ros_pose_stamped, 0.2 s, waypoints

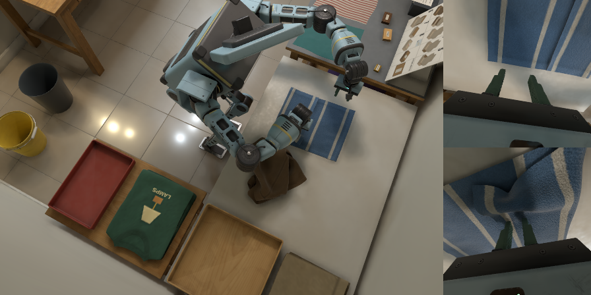R 495 -75 21, 1 21 -98, -100 1 -1, 21. L 624 118 108, 1 0 -100, -100 0 -1, 49. Base. Camera 548 -854 1543, -20 31 -93, 89 46 -4
right_pose: {position: {x: 0.4951, y: -0.0748, z: 0.0209}, orientation: {x: -0.702, y: 0.705, z: 0.070, w: 0.079}}
right_gripper: {position: 0.0211}
left_pose: {position: {x: 0.6236, y: 0.1184, z: 0.1077}, orientation: {x: -0.705, y: 0.709, z: -0.002, w: 0.002}}
left_gripper: {position: 0.0490}
base: {forward: 0.0000, left: 0.0000, turn_left: 0.000}

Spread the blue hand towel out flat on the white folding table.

right_pose: {position: {x: 0.4947, y: -0.0908, z: 0.0189}, orientation: {x: -0.702, y: 0.704, z: 0.070, w: 0.078}}
left_pose: {position: {x: 0.6236, y: 0.1183, z: 0.1080}, orientation: {x: -0.705, y: 0.709, z: -0.002, w: 0.002}}
base: {forward: 0.0001, left: 0.0000, turn_left: 0.000}
